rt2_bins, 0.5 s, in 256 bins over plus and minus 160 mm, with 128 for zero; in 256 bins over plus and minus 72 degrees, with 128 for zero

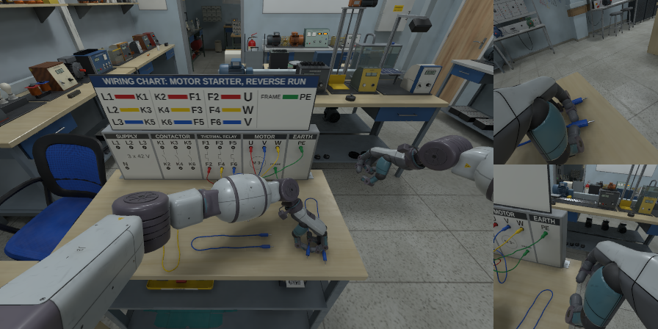R 731 -411 1018, 3 42 -91, 100 -8 0, 12, tips 24 35 133, 26 81 135, 8 54 93. L 574 -228 799, -30 5 -95, 16 99 0, 0, tips 24 -43 133, 30 -68 135, 9 -54 85. Base. Head 0 38. Camera 161 0 1520, 79 0 -62, 0 -100 0

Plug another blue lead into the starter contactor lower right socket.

0 128 128 128 128 128 128 228 128 128 128 128 128 128 128 128 128 137 146 170 129 128 137 255 128 133 130 128 125 130 128 127 124 128 128 128 128 128
